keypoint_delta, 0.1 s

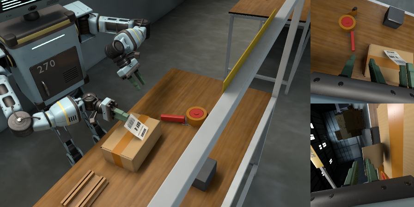R -209 772 820, 87 16 -47, -14 99 8, 20. L -142 709 977, 48 84 -26, -48 0 -88, 36. Base. Camera 967, -6 65 76, 100 10 0

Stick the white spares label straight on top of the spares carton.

R486516508500500501500500501 L500500500500500500500500500 B500500500
